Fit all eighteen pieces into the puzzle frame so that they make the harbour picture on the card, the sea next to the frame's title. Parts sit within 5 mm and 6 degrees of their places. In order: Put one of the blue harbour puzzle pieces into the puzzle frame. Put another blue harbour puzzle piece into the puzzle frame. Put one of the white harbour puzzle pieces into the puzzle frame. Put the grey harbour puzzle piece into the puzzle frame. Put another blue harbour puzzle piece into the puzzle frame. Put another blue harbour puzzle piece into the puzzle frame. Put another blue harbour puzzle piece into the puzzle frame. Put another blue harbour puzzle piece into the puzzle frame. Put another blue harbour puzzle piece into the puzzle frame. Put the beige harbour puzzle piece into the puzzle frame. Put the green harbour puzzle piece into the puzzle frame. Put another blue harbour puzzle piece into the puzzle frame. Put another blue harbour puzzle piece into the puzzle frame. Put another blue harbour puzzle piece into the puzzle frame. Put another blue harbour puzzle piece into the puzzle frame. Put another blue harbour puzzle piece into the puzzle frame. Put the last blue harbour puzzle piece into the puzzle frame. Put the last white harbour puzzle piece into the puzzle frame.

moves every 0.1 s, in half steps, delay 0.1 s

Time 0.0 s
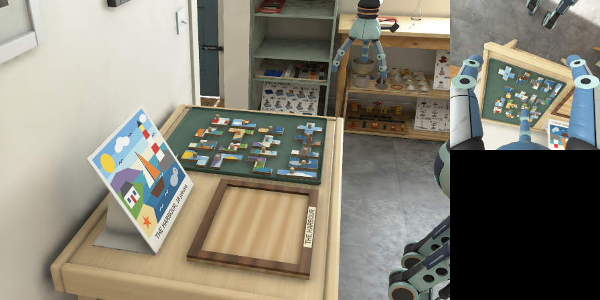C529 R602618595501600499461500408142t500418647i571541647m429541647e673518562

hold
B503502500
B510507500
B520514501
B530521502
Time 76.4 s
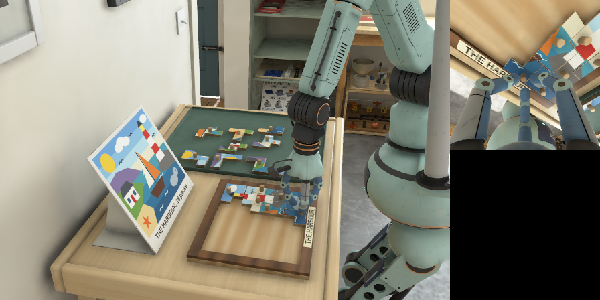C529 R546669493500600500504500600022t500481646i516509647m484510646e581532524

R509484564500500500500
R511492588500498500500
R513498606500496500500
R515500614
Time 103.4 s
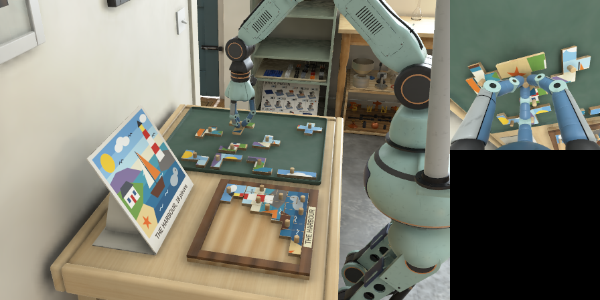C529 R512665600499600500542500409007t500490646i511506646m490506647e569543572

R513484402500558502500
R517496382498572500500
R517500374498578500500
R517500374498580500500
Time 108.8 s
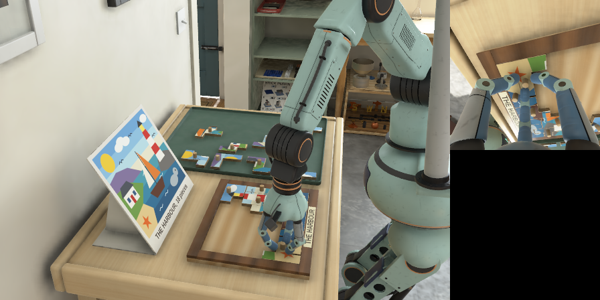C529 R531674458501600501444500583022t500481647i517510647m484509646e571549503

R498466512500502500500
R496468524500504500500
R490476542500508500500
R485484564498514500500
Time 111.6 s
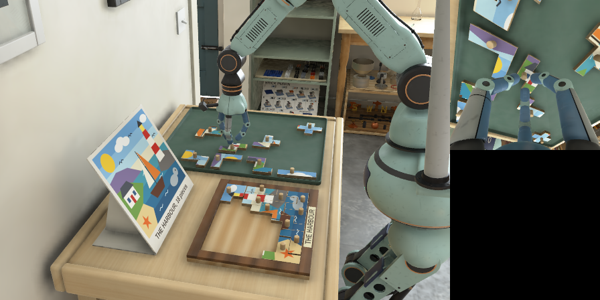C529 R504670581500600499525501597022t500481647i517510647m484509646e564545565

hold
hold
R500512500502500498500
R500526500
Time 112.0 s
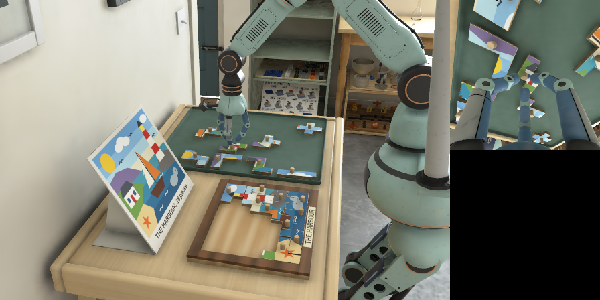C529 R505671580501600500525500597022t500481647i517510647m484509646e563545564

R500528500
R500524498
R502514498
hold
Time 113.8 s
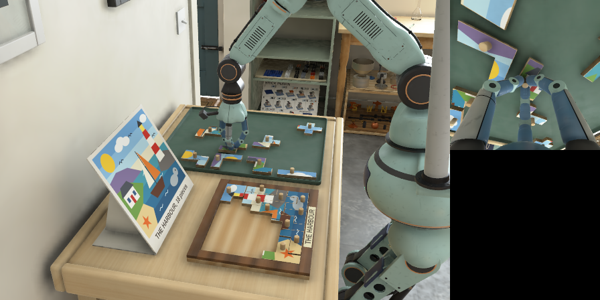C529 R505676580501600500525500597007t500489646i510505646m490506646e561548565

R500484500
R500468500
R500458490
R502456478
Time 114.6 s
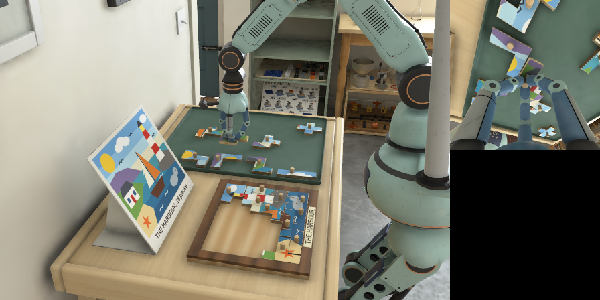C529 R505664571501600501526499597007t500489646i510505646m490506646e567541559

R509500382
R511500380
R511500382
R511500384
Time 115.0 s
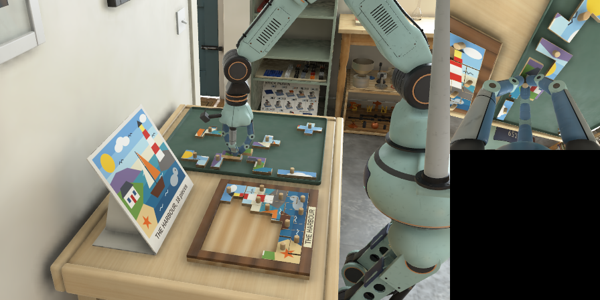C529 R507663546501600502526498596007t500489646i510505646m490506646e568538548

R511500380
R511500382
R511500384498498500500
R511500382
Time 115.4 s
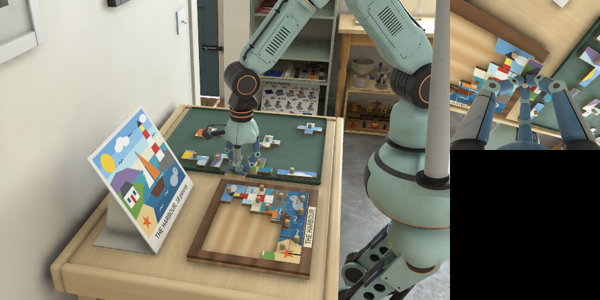C529 R510663520501600502526498596007t500489646i510505646m490506646e568538537

R511500382
R511500380
R511500382
R511500380
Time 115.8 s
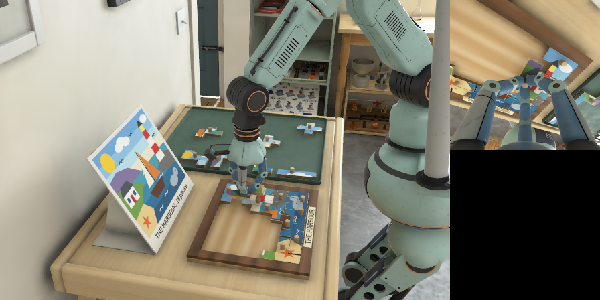C529 R512663494501600502525498597007t500489646i510505646m490506646e568541524

R511500380
R511502386
R509504404
R507506424i489495494m510493494
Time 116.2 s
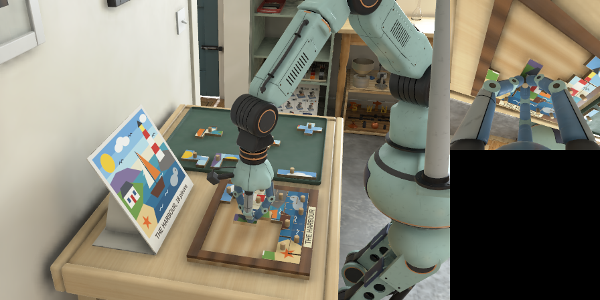C529 R514663468501600502525498597007t500489646i510505646m490506646e567547511

R503510448
R502516468496500500500
R502522486
R500526498
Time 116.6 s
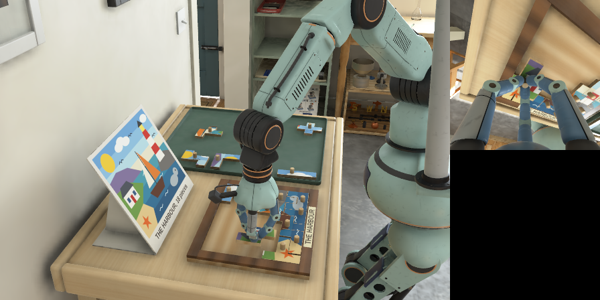C529 R515666456501600501525498597007t500489646i510506646m489506646e567552504

R500522502500500500500
R500516500
R500508500
hold
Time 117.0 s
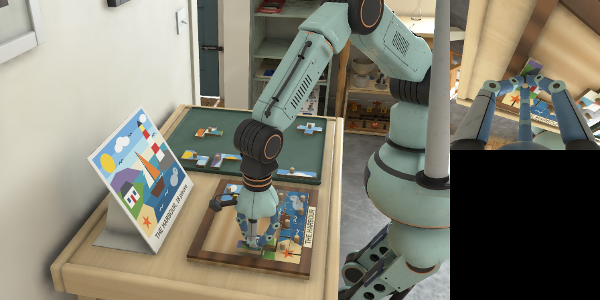C529 R515671455501600501525499597007t500489646i510506646m489506646e565555502

R500500500
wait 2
R500502500
R498504500502498498500
R498508500
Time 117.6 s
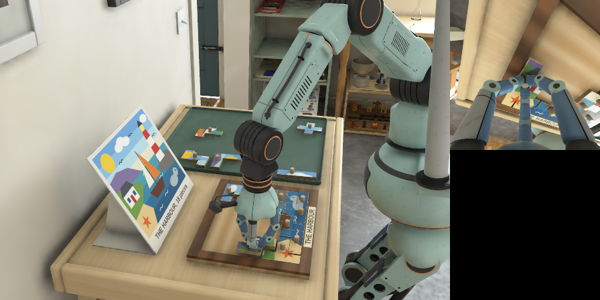C529 R515671455501600501525499597007t500489646i510506646m489506646e565555502

R500510500
R500510500
R500510500
R500508496
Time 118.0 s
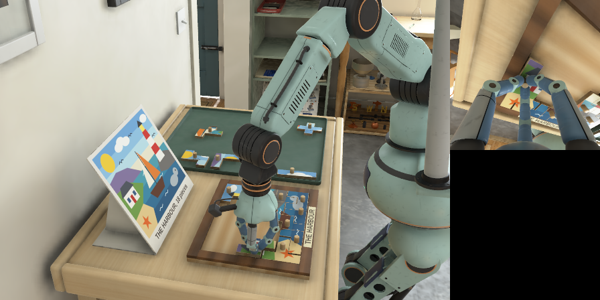C529 R515673456502600502524498597007t500489646i510506646m489506646e564556502

R502506494
hold
R502502500
hold
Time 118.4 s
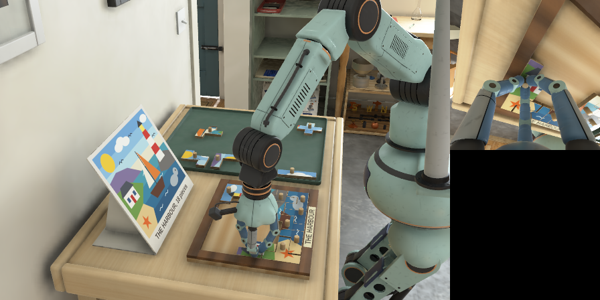C529 R515674455502600502524498597007t500489646i510506646m490506646e564557501

hold
Rt500506497i492496496m508495495
Rt500502499i497499499m503498499
Rt500499500i501501500m499501500
Rt500497500i503502500m497502500
Rt500495500i504502500m496502500
Rt500493500i505503500m494503500
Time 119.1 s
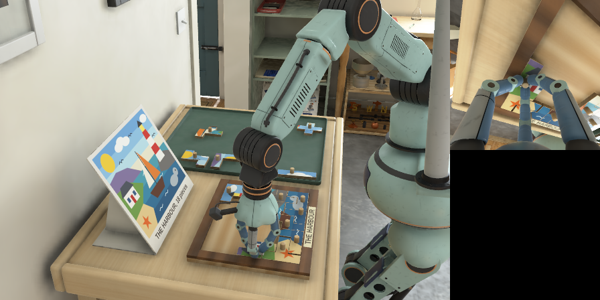C529 R515674455502600502524498597012t500487646i512507647m488508646e564557501

Rm496502500
Rt500497500m498501500
hold
hold
R500486500
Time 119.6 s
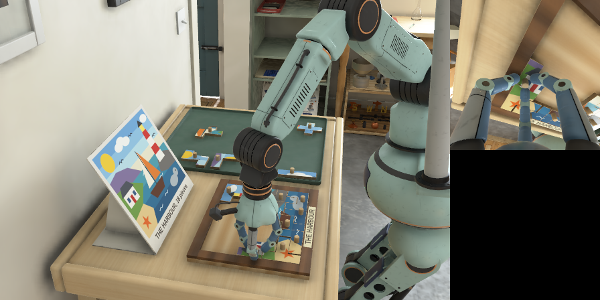C529 R515674455502600502524498597022t500481646i516510647m483510646e564557501

R500472502
R502466510498500500500
R502468524
R503474546498496500500
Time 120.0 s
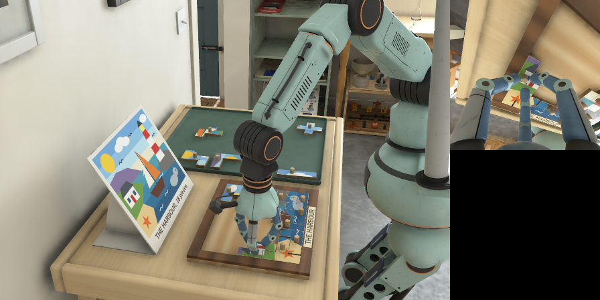C529 R516670456502600501524499597022t500481646i516510647m483510646e566554503

R505482566498494502500
R507492592500494502500
R509498614500492500500
R509500622500490498500
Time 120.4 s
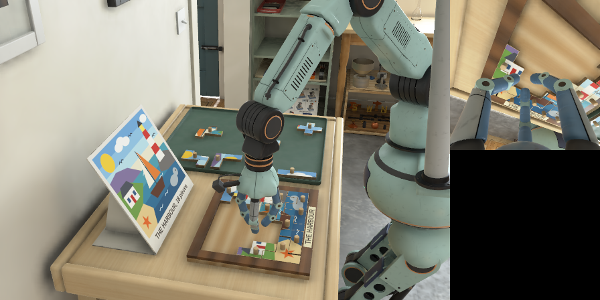C529 R517666470500600500521500598022t500481646i516510647m483510646e568546512

R511500622502490498500
R511500620502492500500
R509500620502492500500
R509500622502490500500
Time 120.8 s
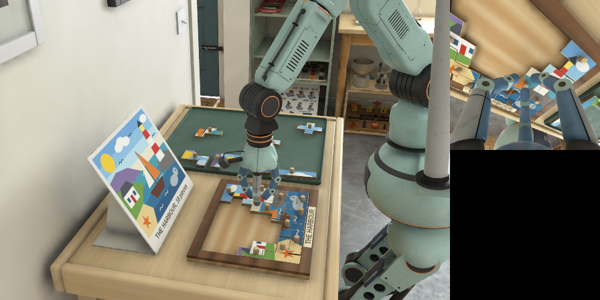C529 R519665496501600499514501599022t500481646i516510647m483510646e571539526

R511500622502490500500
R509500620502492500500
R509500620502492500500
R509500624502490498500
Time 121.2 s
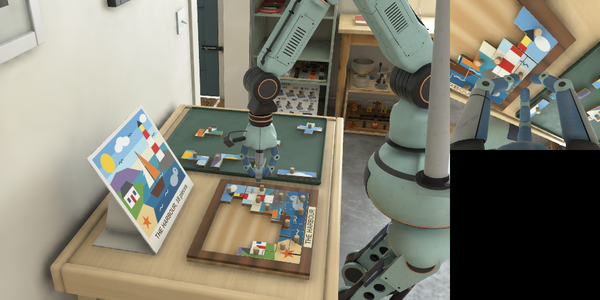C529 R521665523500600499507501600022t500481646i516510647m483510646e574534539

R509500620502490500500
R507504600502492500500
R507510580502494500500
R505514552
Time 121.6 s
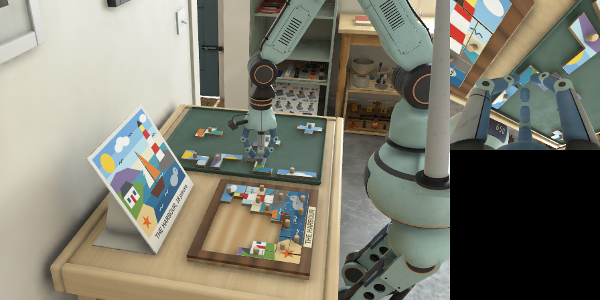C529 R524666548501600499500501600022t500481646i516510647m483510646e576533550

R502516532502498500500
R500516514
R500512504
R500506500
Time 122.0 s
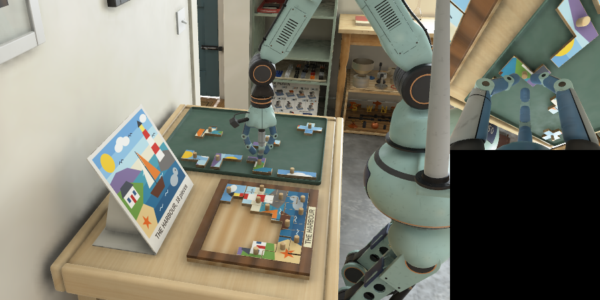C529 R525669556501600499498501600022t500481646i516510647m483510646e573535553

hold
hold
hold
R498512498
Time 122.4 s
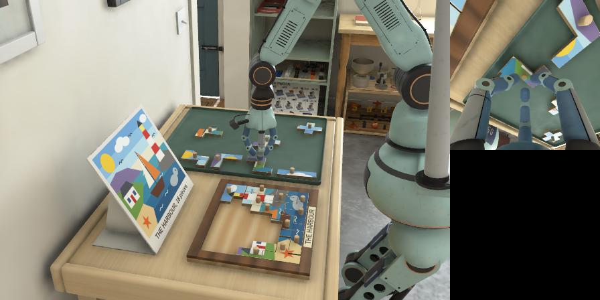C529 R525670556501600500498500600022t500481646i516510647m483510646e573535553

R498524498
R500526498
R500522498
R500514500
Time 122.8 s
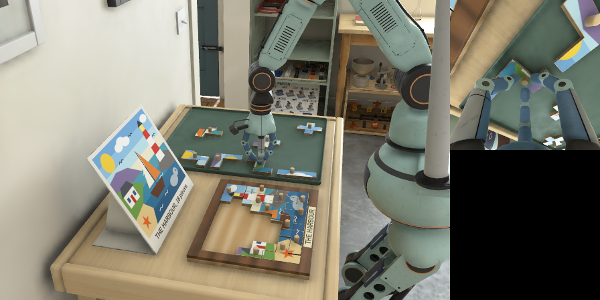C529 R524675556501600500498500600022t500481646i516510647m483510646e570538554

hold
hold
Rt500504500i496497500m504498500
hold
Rt500504500i496497500m504498500
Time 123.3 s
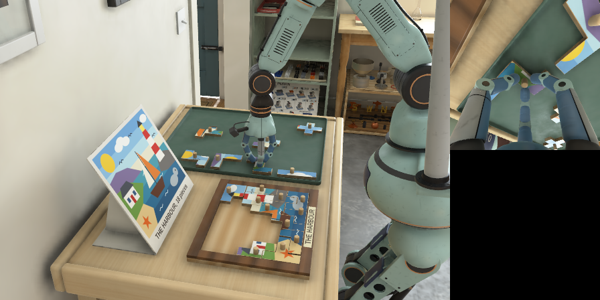C529 R524675556501600500498500600021t500482646i516509647m484509646e569538554

Rt500504500i495497500m504497500
Rt500504500i495497500m504497500
Rt500504500i495497500m504497500
Rt500501500i498499499m501499499
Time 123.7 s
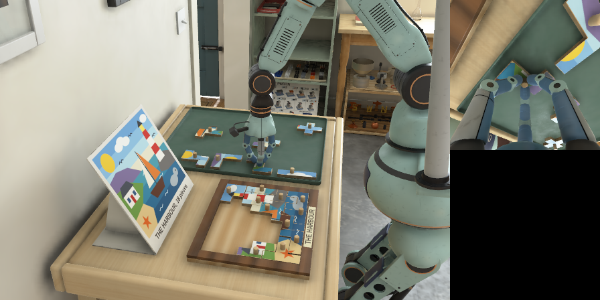C529 R524675556501600500498500600009t500487647i510506647m489507647e569538554

Rt500504498i494497496m506497497
Rt500507496i490495493m510495494
Rt500508495i489494493m511493493
hold
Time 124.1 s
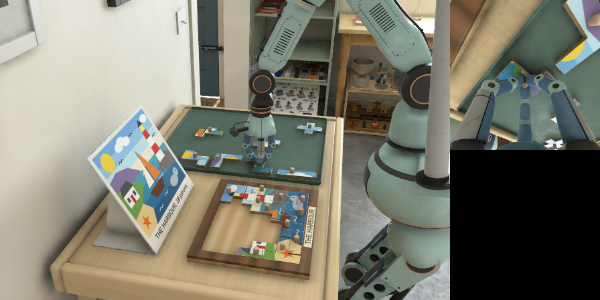C529 R524675556501600500498500600007t500488646i509505646m489506646e569538554

hold
Rm510494494
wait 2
R500484500
R500468498
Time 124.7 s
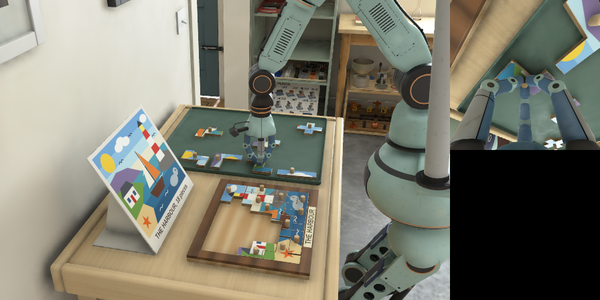C529 R524675556501600500498500600007t500488646i509505646m490506646e569538554

R500458490500496500500
R500456478500488500500
R498462456500476500500
R495470432500466500500
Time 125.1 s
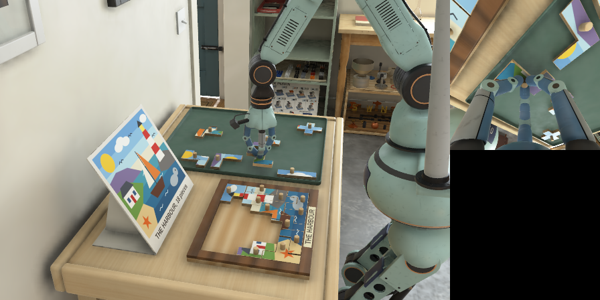C529 R524667554500600500494500600007t500488646i509505646m490506646e575533552

R493484408500454500500
R491494388498442500500
R493500380498438498500
R493502378500436498500
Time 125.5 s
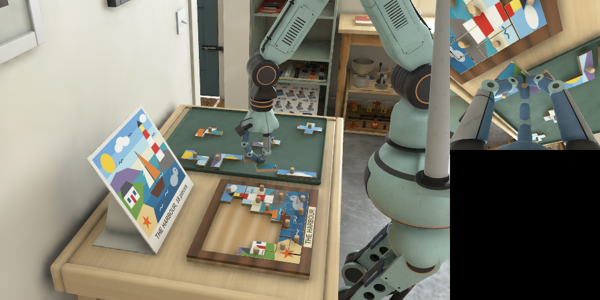C529 R523663535500600500461500592007t500488646i509505646m490506646e577532544

R491500378498436500500
R493500378498438500500
R493500378498438500500
R493502380498438500500
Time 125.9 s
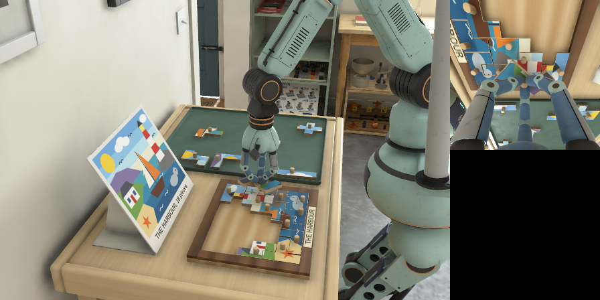C529 R521663508501600501423500564007t500488646i509505646m490506646e574535532

R491502380498438500500
R493500384498440500500
R495502400498448500500
R495506422500458500500
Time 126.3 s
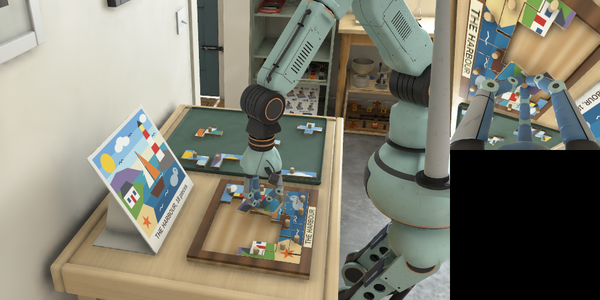C529 R519663482501600501402501522007t500488646i509505646m490506646e571541519

R495512448500472500500
R498518468498484500500
R498522486
R498524496
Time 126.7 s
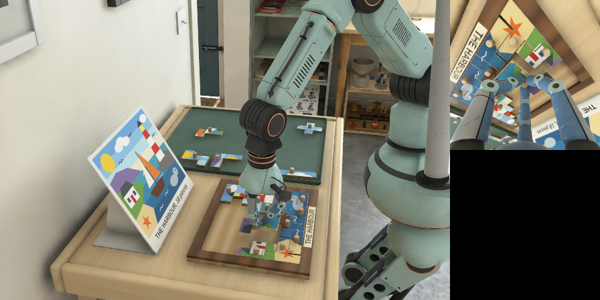C529 R518666469501600501400501499007t500488646i509505646m490506646e569546511

R500522500
R500516500
R500508500
hold
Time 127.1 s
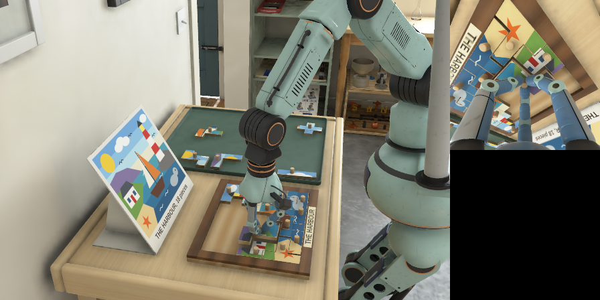C529 R518670469501600500400501498007t500488646i509505646m490506646e567548510

hold
R502502502500498502500
R502504502
R502506500
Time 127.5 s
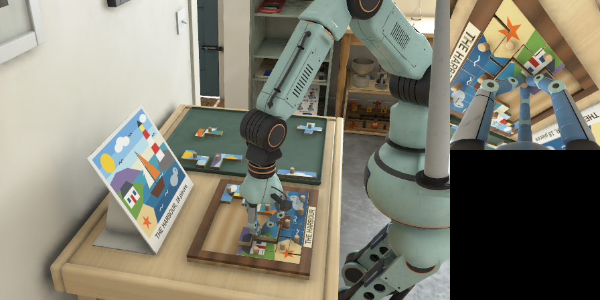C529 R518671469500600500400500498007t500488646i509505646m490506646e567548510

R500508500
R500512500
R500512500
R502510498
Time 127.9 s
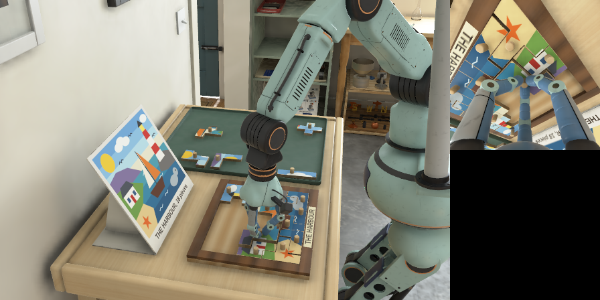C529 R519673469500600500400500498007t500488646i509505646m490506646e566549509

R502506496
hold
Ri491495495m511494494
R502500500
hold
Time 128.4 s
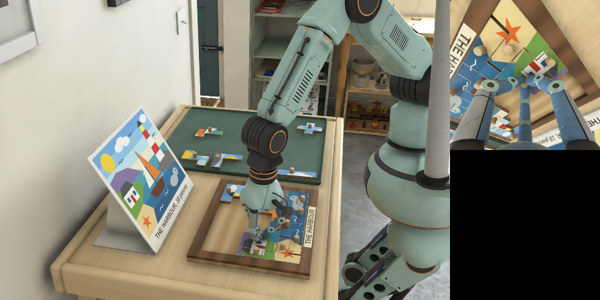C529 R519674468500600500400500498007t500488646i509505646m490506646e566550509

R500500500t500506497i493496496m508496495
Rt500502499i498499499m503498499
Rt500499500i501501500m499500500
Rt500497500i503502500m497501500
Rt500495500i504502500m496502500
hold
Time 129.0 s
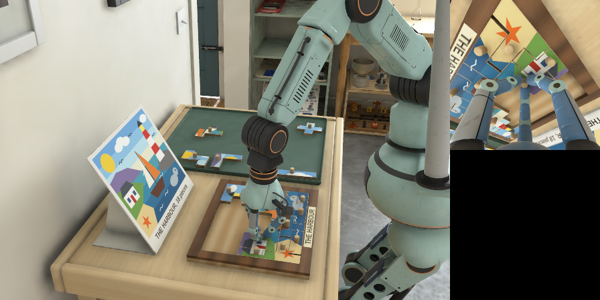C529 R519674468500600500400500498010t500486646i511506646m488506646e566550509

Rt500498500i504502500m497502500
Rt500499500i503502500
hold
Rt500499500m499501500
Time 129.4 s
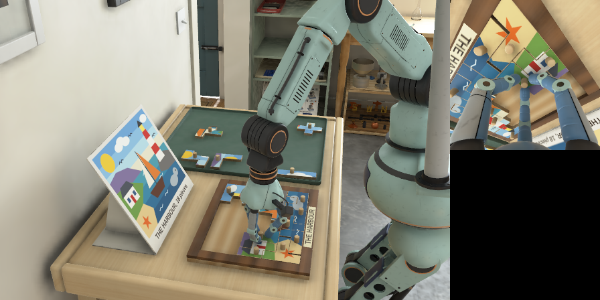C529 R519674468500600500400500498019t500482646i516508646m484509646e566550509

Ri501501500
Rt500499500
Rt500499500
R500498500t500499500
R500486500t500500501
R500472502500498500500
R498466510500494500500
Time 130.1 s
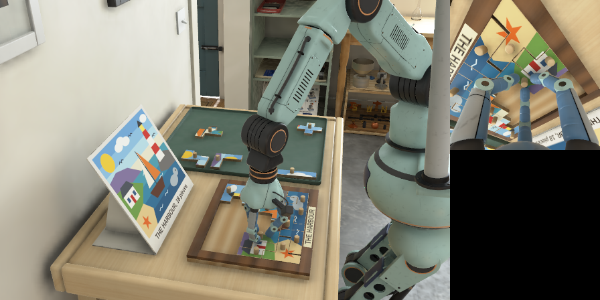C529 R519672468500600500400500497022t500481646i517509646m484509646e567548510

R494470522500490500500
R488476542500480500500
R483482562498470500500
R477490588498458500500
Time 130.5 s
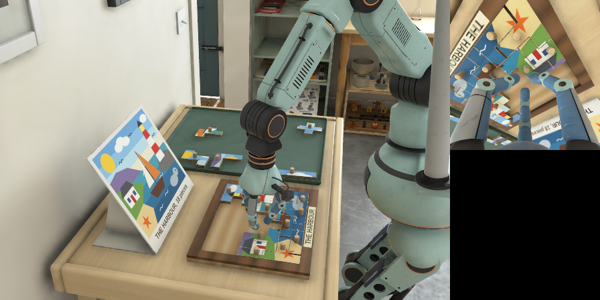C529 R518666473500600500401500489022t500481647i517509646m484509646e568545514

R471498606500448500500
R467502612502444500500
R469500612502444500500
R469500614502444500500
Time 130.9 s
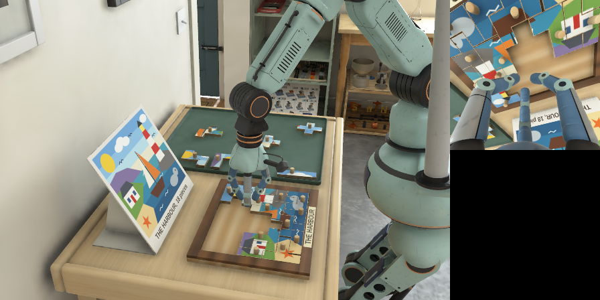C529 R511665498500600498414499449022t500481647i517509646m484509646e567541528

R469500614502442500500
R469500614502442500500
R469500612502444500500
R469500614502444500500
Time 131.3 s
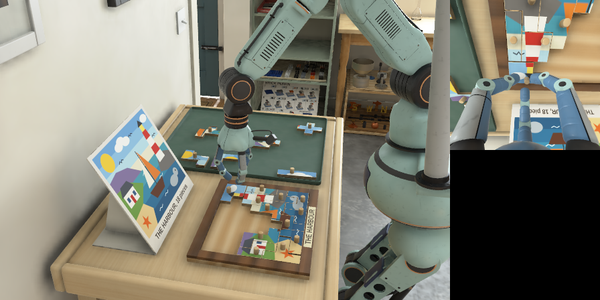C529 R505665520501600498438499421022t500481647i517509646m484509646e565541537

R467500614502442502500
R467500614502444502500
R469500610504446500500
R475504594504452500500
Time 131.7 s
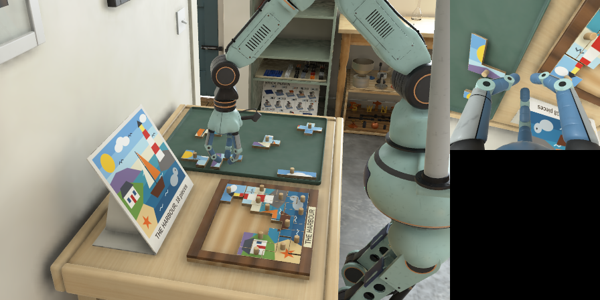C529 R498665548501600498481498402022t500481647i517509646m484509646e562544551

R481510574502462500500
R487516550502474500500
R490516530502484502500
R496516512
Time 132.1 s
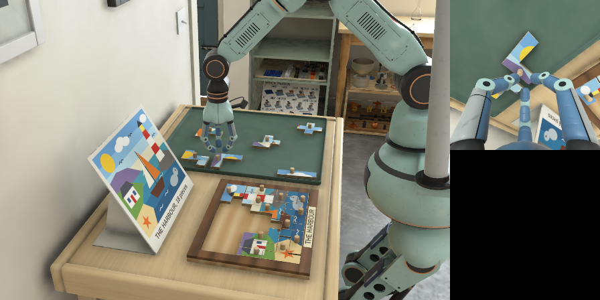C529 R494668562501600499507499400022t500481647i517509646m484509646e559548556

R500514502
hold
R500502500500500500500
hold
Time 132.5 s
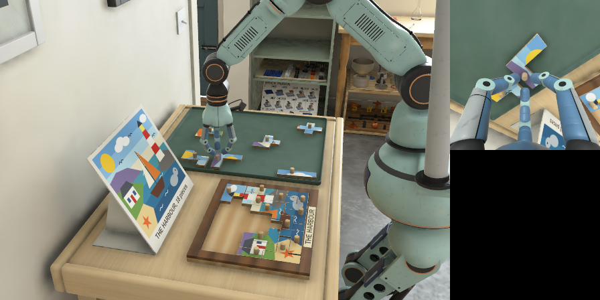C529 R494670563501600500508500400022t500481647i517509646m484509646e558549556

hold
R498512498
R498522498
R498526500
R498522500
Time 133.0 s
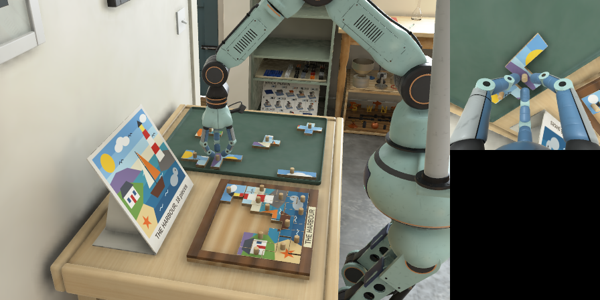C529 R494672563501600499508499400022t500481647i517509646m484509646e557550556

R500514500
hold
hold
Rt500505500i496498500m504498500
